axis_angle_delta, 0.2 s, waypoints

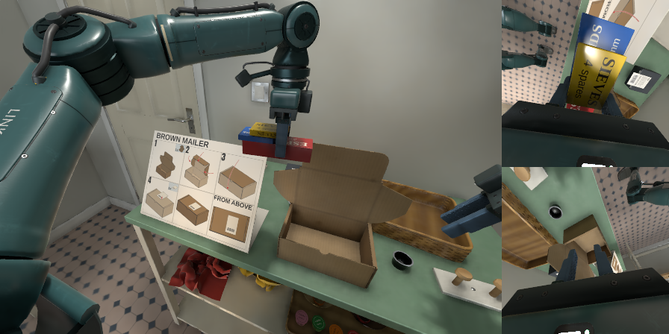R 491 -208 235, 8 42 -91, -96 28 4, 32. L 500 120 330, 0 1 -100, 99 13 0, 49. Base. Camera 113 34 508, 79 33 -51, 38 -92 0

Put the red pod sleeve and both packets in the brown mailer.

right position: 2.2 -0.7 -1.9; rotation: 0.78 -0.26 0.58 11.3
left position: 0.4 -5.1 -1.0; rotation: -0.91 -0.39 -0.13 0.3; gripper: 4.1
base: 0.0 0.0 0.0
